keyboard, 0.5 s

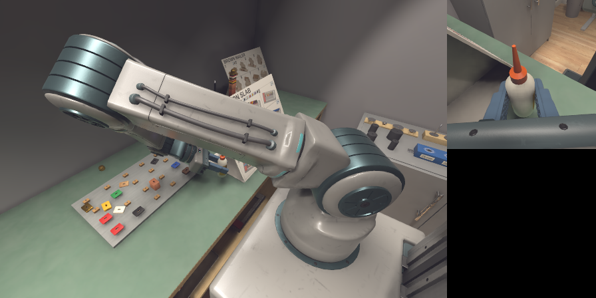R 8 482 509, 86 51 8, 9 0 -100, 31. Base. Camera 562, 1 62 78, 100 -1 0

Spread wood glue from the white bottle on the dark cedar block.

> d1 r106 s1 i9 e7 j14 x4
